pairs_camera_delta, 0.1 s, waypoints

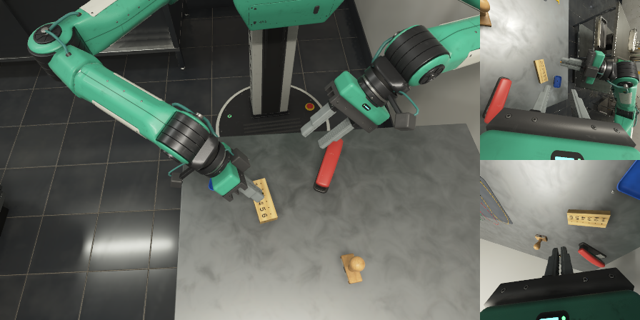R 34 71 687, 64 53 56, -19 -59 78, 5. L 147 -47 627, -63 56 54, -78 -43 -46, 40. Camera 784, -5 -48 -88

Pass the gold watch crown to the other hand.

R: position x=-5 y=-13 z=-2 rotation rx=+2.2 ry=+8.5 rz=-4.2 grip=-1 | L: position x=-16 y=+9 z=+0 rotation rx=-2.1 ry=-3.8 rz=+3.9 grip=-7
